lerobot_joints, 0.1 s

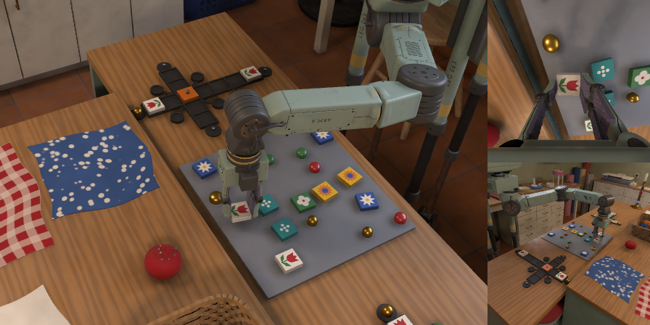R joints -46 103 87 75 78 96 89, 823 78 53, 0 0 -100, -87 49 0, 39. Torso joints 553. Camera 1446 625 1054, -52 -45 -73, -70 72 5
{"j1.pos": -45.9, "j2.pos": 102.9, "j3.pos": 87.0, "j4.pos": 74.9, "j5.pos": 78.4, "j6.pos": 96.0, "j7.pos": 89.0, "grip.pos": 32, "t1.pos": 553.0}

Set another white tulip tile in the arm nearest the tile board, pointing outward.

{"j1.pos": -46.0, "j2.pos": 103.9, "j3.pos": 84.7, "j4.pos": 82.2, "j5.pos": 76.9, "j6.pos": 96.8, "j7.pos": 93.3, "grip.pos": 25, "t1.pos": 552.9}
